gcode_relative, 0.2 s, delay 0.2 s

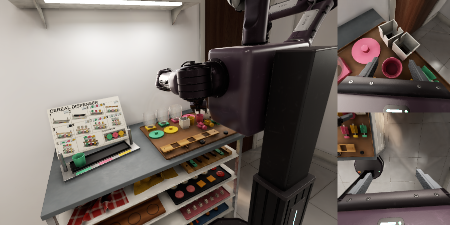R 361 -470 1210, 0 0 -100, 7 -100 0, 110. L 607 -198 887, 45 -46 -77, -71 -70 0, 76. Base. Camera -351 521 1355, 84 -40 -36, -46 -88 -8

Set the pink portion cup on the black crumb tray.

T2 G91 G1 X-0.7 Y1.6 Z-0.1
